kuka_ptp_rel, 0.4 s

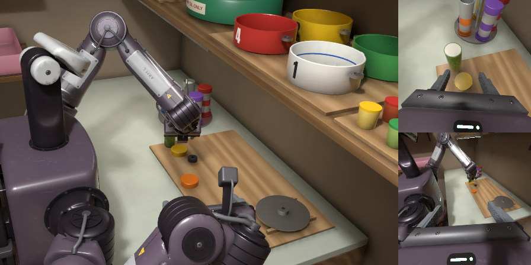R joints 88 118 -41 116 -78 87 -123, 254 -322 327, 21 91 -36, 98 -22 0, 110. L joints 142 11 -147 112 -77 12 53, 492 298 75, 23 67 -71, 94 -34 -1, 69. Torso joints 528. Base. Camera -41 -868 827, 40 77 -50, 90 -43 5

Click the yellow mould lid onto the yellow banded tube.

R: PTP_REL {A1 -0.08, A2 0.01, A3 0.11, A4 -0.03, A5 -0.02, A6 0.05, A7 0.00}
L: PTP_REL {A1 -3.31, A2 -0.09, A3 0.08, A4 -0.37, A5 0.13, A6 -2.29, A7 1.99}
